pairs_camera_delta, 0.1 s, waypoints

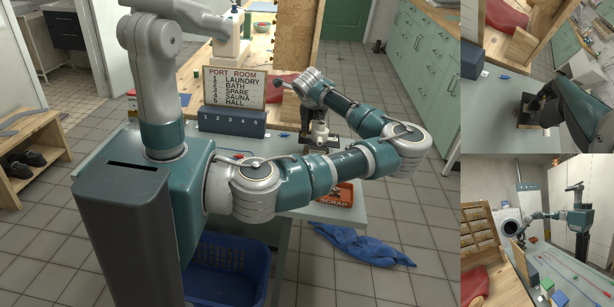R 261 -94 1084, -1 81 58, 54 -48 69, 9, tips 13 29 124, 17 65 125, 7 43 64, -10 41 58, -21 40 53. Base. Camera 1558, 0 -82 -58

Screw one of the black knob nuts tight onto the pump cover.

position x=-2 y=+0 z=+0 rotation rx=-0.6 ry=+22.9 rz=+16.2 grip=-9 thumb thumb_x=+1 thumb_y=+2 thumb_z=+0 index index_x=+0 index_y=-2 index_z=+0 middle middle_x=+0 middle_y=+0 middle_z=+1 ring ring_x=+0 ring_y=+0 ring_z=+1 little little_x=+1 little_y=-1 little_z=+0 | base forward=+0 left=+0 turn_left=+0.1
